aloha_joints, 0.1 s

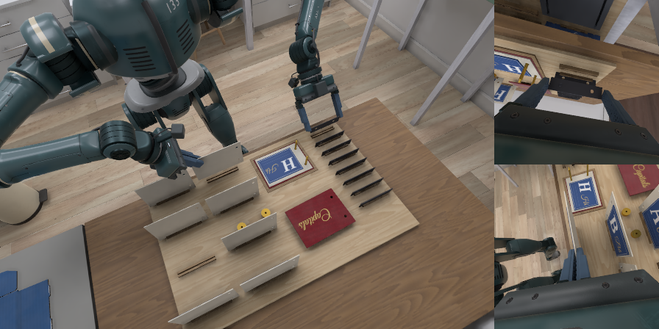R joints 93 57 -97 129 -87 52 -9, 370 -83 130, 11 55 -83, 98 -19 0, 3. L joints 99 83 -126 132 28 -42 68, 438 302 59, 70 -13 -70, 18 98 0, 99. Torso joints 384. Base. Camera 750 -141 700, -45 23 -86, 58 81 -8
[1.733, 1.453, -2.200, 2.301, 0.480, -0.728, 1.185, 0.90, 1.619, 0.986, -1.689, 2.246, -1.512, 0.901, -0.154, 0.03, 0.384, 0.000, 0.000, 0.000]

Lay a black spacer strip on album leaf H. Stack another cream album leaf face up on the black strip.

[1.760, 1.433, -2.123, 2.297, 0.705, -0.803, 1.140, 0.85, 1.692, 0.991, -1.615, 2.229, -1.363, 0.980, -0.168, 0.00, 0.389, 0.000, 0.000, 0.000]
